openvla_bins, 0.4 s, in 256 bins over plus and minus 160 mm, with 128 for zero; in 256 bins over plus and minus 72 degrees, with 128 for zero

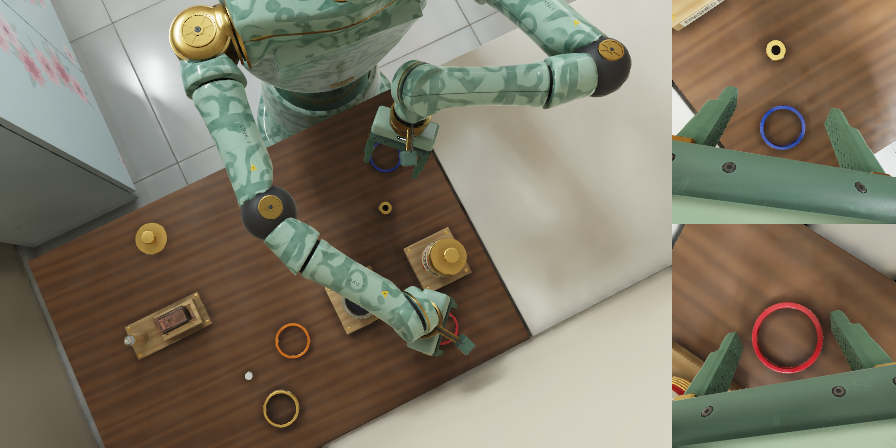R 216 207 1083, 44 27 86, -32 94 -14, 86. L 108 -117 1043, -12 48 87, -95 -32 4, 86. Base. Camera 1924, 0 -14 -99

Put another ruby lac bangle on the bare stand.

128 129 132 128 128 128 199 128 128 128 128 128 128 199 128 128 128
